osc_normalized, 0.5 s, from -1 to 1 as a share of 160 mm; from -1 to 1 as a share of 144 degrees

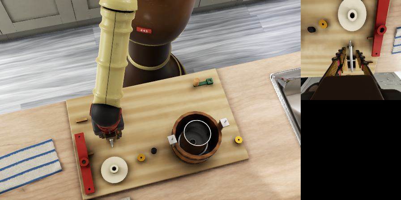R 674 -30 1001, -11 -6 -99, 41 -91 1, 35. Base. Camera 1034 135 2141, -41 -4 -91, -18 98 4

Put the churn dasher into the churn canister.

[-0.006, -0.004, -0.167, -0.001, 0.002, 0.000, 1.00, 0.000, 0.000, 0.000]
